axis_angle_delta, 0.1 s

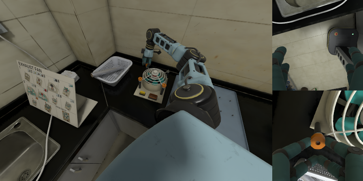R 469 -576 115, 10 11 -99, -70 72 0, 19, tips 19 -17 130, 19 18 131, -19 5 126, -19 -5 126. L 231 391 296, 0 0 -100, 0 -100 0, 112, tips 19 66 131, 19 -66 131, -19 -66 131, -19 66 131. Base. Head -48 51. Camera 103 -57 564, 42 -46 -78, -74 -67 0

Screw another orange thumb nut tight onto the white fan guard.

right position: 0.4 -0.6 0.0; rotation: -0.01 -0.01 -1.00 23.5; gripper: 0.4; thumb: 0.0 2.2 -1.0; index: 0.0 -3.7 -2.1; middle: 0.0 -2.3 -1.5; ring: 0.0 2.2 -1.5
left position: 0.0 0.0 0.0
base: 0.0 0.0 0.0
